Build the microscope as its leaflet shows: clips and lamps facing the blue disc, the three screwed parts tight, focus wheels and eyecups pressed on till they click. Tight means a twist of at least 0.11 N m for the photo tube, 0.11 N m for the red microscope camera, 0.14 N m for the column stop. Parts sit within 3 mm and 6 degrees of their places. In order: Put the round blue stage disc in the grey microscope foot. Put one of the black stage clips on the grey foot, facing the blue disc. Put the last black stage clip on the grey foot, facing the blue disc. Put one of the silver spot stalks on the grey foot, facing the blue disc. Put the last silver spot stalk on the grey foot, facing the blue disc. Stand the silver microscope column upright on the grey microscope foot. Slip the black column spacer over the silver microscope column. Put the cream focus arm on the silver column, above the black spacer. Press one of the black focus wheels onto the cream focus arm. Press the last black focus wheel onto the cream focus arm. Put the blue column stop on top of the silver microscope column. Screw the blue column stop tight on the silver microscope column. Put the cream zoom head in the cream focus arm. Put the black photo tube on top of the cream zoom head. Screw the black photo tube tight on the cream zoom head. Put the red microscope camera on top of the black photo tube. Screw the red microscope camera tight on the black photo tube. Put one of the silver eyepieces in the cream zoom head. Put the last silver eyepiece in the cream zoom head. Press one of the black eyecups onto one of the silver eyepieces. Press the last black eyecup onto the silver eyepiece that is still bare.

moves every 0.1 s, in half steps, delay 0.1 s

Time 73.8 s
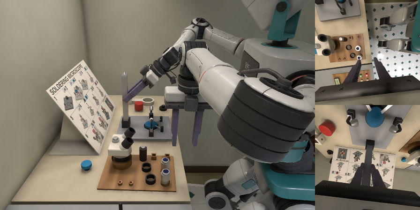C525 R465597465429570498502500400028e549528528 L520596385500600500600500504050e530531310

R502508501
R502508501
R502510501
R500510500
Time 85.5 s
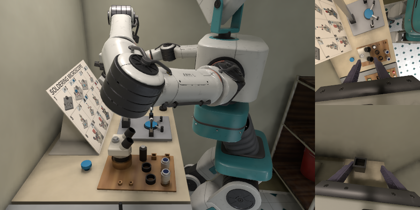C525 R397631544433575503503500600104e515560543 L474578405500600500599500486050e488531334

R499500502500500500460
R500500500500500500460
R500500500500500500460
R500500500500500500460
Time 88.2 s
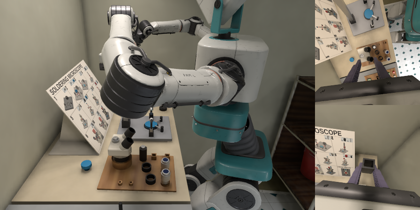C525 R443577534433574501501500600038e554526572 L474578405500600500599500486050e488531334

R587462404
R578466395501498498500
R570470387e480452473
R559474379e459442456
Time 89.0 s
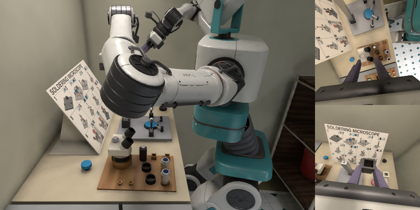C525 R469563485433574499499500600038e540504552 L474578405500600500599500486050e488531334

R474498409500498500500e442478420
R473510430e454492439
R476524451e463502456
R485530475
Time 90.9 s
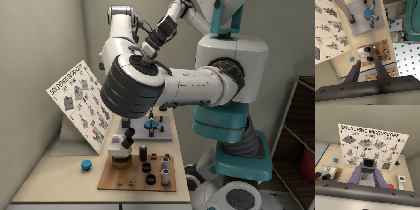C525 R463572465434575498498500600038e526505537 L474578405500600500599500486050e488531334

R500512500
R499508502
hold
R500500500
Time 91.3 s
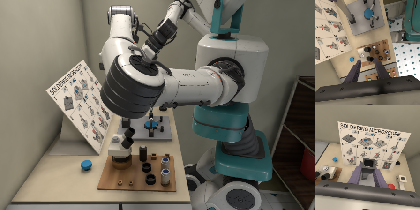C525 R463574465434575498498500600038e526505537 L474578405500600500599500486050e488531334

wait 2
R500526500
R500554500
R500572500e476526491
R500580500e473530487
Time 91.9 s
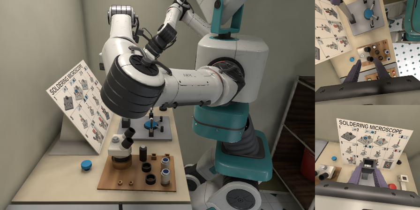C525 R463582465434575499498500600038e522509536 L474578405500600500599500486050e488531334

R500584500e470538488
R500584500e469544486
R500582500502500501500
R500578500
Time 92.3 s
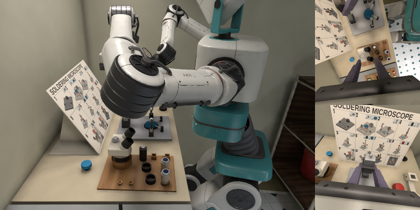C525 R463600465434575499498500600038e515519532 L474578405500600500599500486050e488531334

R500568500500500500500
R500556500e484536492
R497544501e488526492
R497530501e492518494
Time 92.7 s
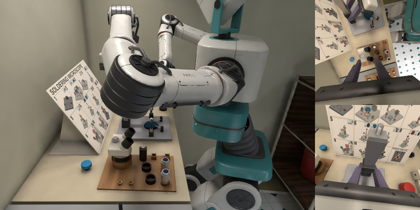C525 R463615465434575499498499600038e511527530 L474578405500600500599500486050e488531334

R497516501
hold
hold
R500500500
hold
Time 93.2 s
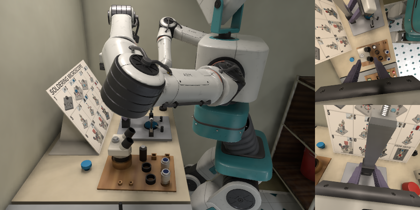C525 R463617465434575499498500600038e510528530 L474578405500600500599500486050e488531334

hold
hold
R498500499500500500515
R498500499500500500511
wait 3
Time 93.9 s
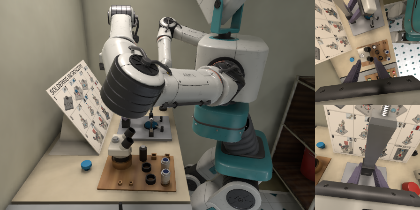C525 R463617465434575499498499600049e510528530 L474578405500600500599500486050e488531334

hold
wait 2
R522478501
R543454502
R555442501e520454509
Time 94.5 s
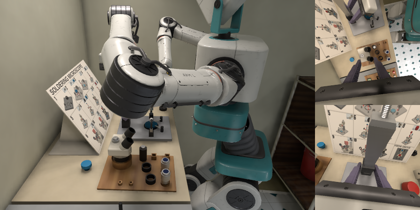C525 R466614465434575499498500600049e512525531 L474578405500600500599500486050e488531334

R556440504e523450508
R549446514
R539458529500500496505
R521484569500500485500
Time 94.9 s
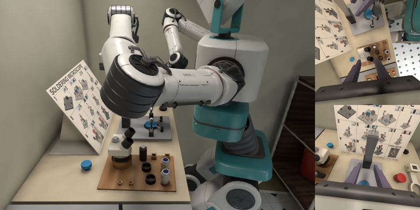C525 R477601467434575499497500600049e518516536 L474578405500600500599500486050e488531334

R503508607501500474500e582500609
R489524623501500465500e589508603
R482530624502500459500
R477534624502500457500
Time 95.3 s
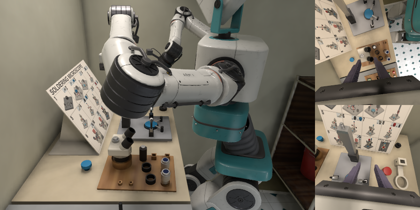C525 R477604490451587499497500600054e536518558 L474578405500600500599500486050e488531334

R476534623501500456500
R479534620502500457500
R482534615503498460500
R484536601502498468500
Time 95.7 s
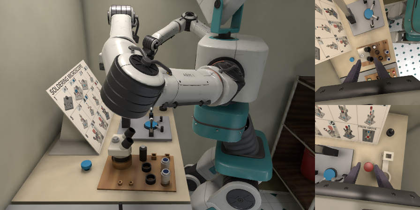C525 R472611518482598500498500600054e539525564 L474578405500600500599500486050e488531334

R487540584501500474500
R493544563503500484500
R493544543503500493500e488518497
R495540524e494514499
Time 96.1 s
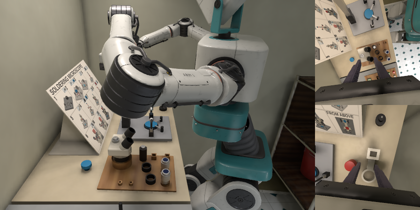C525 R470620534500600499497501600054e536532564 L474578405500600500599500486050e488531334

R498532508e494514499
R500518500e496504498
hold
hold
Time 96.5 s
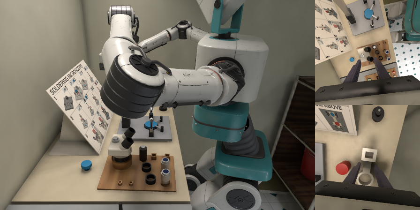C525 R470626536500600500497500600054e535533563 L474578405500600500599500486050e488531334

R500500500
hold
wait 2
R498518499
R498534499
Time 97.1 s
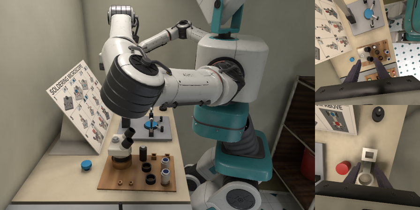C525 R470626536500600500497500600054e534534563 L474578405500600500599500486050e488531334

R497536501498498499500
R499526502
R500514500
hold
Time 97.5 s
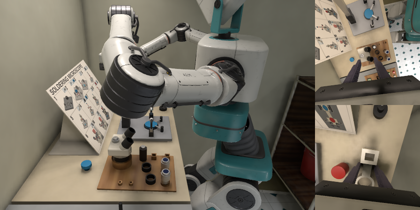C525 R469633536500600499496501600054e533537563 L474578405500600500599500486050e488531334

hold
R500500500500500500460
R500500500500500500460
R500500500500500500460
hold
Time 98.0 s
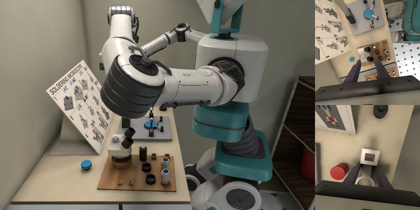C525 R469633536500600500496500600052e533537563 L474578405500600500599500486050e488531334

R500500500500500500460
R500500500500500500468
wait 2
R501468498
R500432496
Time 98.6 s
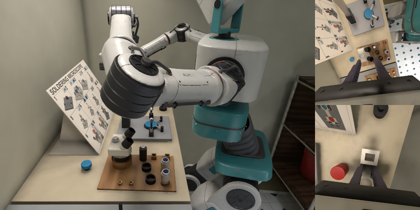C525 R470633536501600500496500600032e534536563 L474578405500600500599500486050e488531334

R497394488
R500374476
R502368463e509436485
R505372452
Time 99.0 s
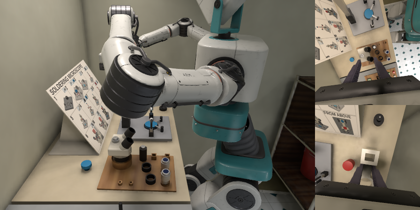C525 R469610533500600499497501600032e537525562 L474578405500600500599500486050e488531334

R507382437
R507392424
R507406409
R510420394
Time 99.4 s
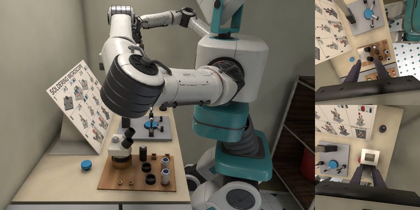C525 R471585518500600500497500600032e535513555 L474578405500600500599500486050e488531334

R512436384e473454439
R512446380e472456432
R510454379e470464427
R510460383
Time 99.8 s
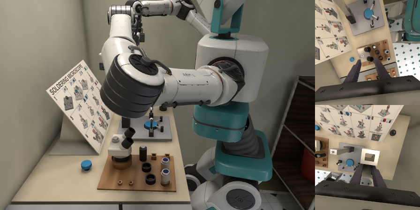C525 R473571492500600500496500600032e528504540 L474578405500600500599500486050e488531334

R509466396
R508474411
R508496431
R504516453
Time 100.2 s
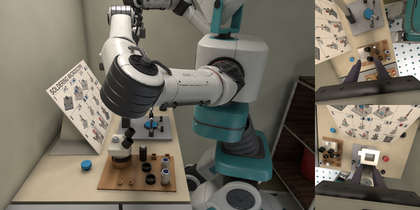C525 R475566470500600500496500600032e524501526 L474578405500600500599500486050e488531334

R502526477
R501528494
R500516500
hold
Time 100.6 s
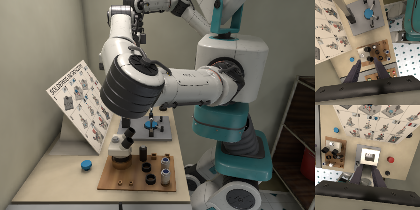C525 R476572465500600500496500600032e522502525 L474578405500600500599500486050e488531334

hold
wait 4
R500500500
R501504503
R501508503
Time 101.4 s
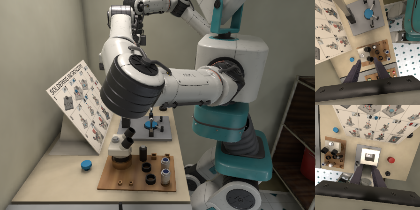C525 R476572465500600499496501600032e522503525 L474578405500600500599500486050e488531334

R500508500
R500508500
R500508500
R500508500
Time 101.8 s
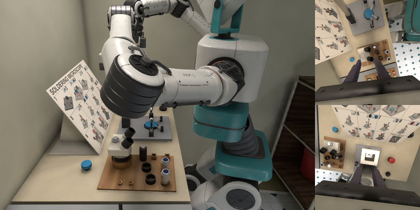C525 R476574465500600499496501600032e521503525 L474578405500600500599500486050e488531334

R500508500
R500506500
hold
R500498500
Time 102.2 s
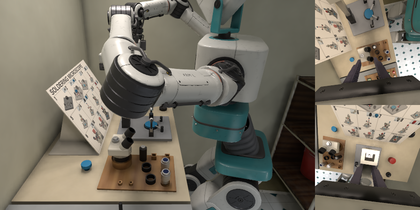C525 R476577465500600499496501600032e521504526 L474578405500600500599500486050e488531334

hold
hold
R500526500
R500558500
R500578500e484522501
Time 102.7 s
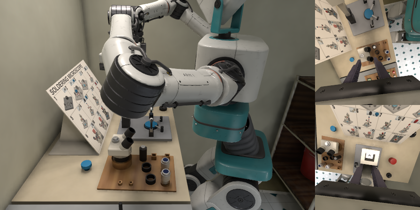C525 R476583465500600500496501600032e519506526 L474578405500600500599500486050e488531334

R500582500e483526499
R500576500e483528499
R500564500e485524500
R500546500e487518499
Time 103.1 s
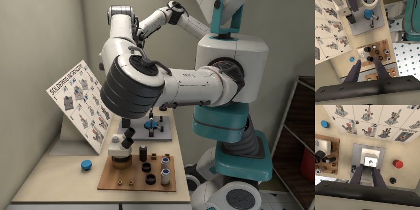C525 R476600465500600499497501600032e515512526 L474578405500600500599500486050e488531334

R500530500e492514498
R500514500e496506498
R500502500
hold
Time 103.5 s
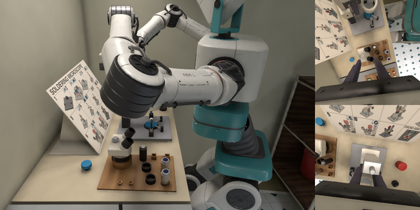C525 R476605465500600500497500600032e514514526 L474578405500600500599500486050e488531334

hold
R500502500500500500514
R500502500500500500510
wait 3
R500500500
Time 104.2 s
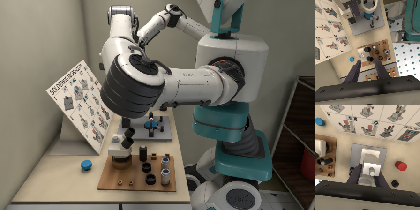C525 R476605465500600500497500600042e514514526 L474578405500600500599500486050e488531334

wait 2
R500476500
R506450501
R531442504501498498500
R561448511501496494520
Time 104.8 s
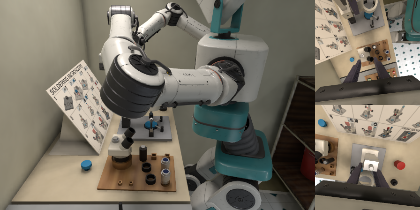C525 R477598465500600500496500600042e517510527 L474578405500600500599500486050e488531334

R584464537503490488500
R596484565506484483500
R588498590508482479500e542500566
R572508606507482477500e544512571
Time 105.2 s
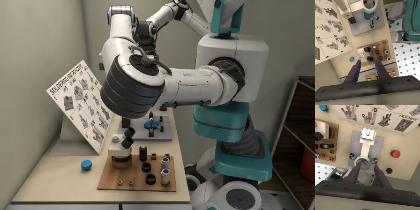C525 R496591476509600503487498599062e526507540 L474578405500600500599500486050e488531334

R553522613505482476500e538526571
R537536614505480476500
R518554603506482478500
R503570588505484480500
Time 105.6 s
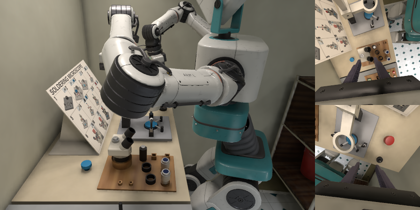C525 R506597500525597508473498596062e533515554 L474578405500600500599500486050e488531334

R493574567504486482500
R491572549501490487500
R494564532503494495500
R498554523501498498500
